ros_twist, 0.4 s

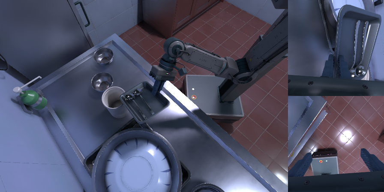R 725 -240 299, 0 0 -100, 0 -100 0, 110. L 564 386 221, 31 60 -74, 75 32 57, 10. Camera 568 701 847, 7 -43 -90, -100 -7 -4

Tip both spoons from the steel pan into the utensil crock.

right_twist: {linear: {x: -0.001, y: -0.001, z: 0.000}, angular: {x: 0.00, y: 0.00, z: 0.00}}
right_gripper: {position: 0.110}
left_twist: {linear: {x: 0.120, y: 0.038, z: 0.038}, angular: {x: 0.56, y: 0.45, z: 0.01}}
left_gripper: {position: 0.000}
